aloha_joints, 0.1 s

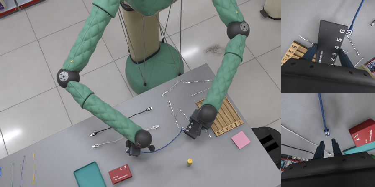R joints 41 64 -49 89 -124 106 -35, 703 -662 52, -25 -34 -91, 80 -60 0, 25. L joints 70 -5 -79 59 -105 91 -8, 816 -284 78, -15 -5 -99, -93 -33 16, 70. Torso joints 836. Camera 1145 -765 1692, -37 19 -91, 57 82 -6
[1.220, -0.086, -1.384, 1.038, -1.828, 1.592, -0.135, 0.63, 0.723, 1.111, -0.858, 1.561, -2.167, 1.844, -0.619, 0.22, 0.836]

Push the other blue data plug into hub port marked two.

[1.220, -0.086, -1.383, 1.038, -1.827, 1.593, -0.135, 0.54, 0.722, 1.102, -0.859, 1.549, -2.167, 1.845, -0.606, 0.22, 0.836]
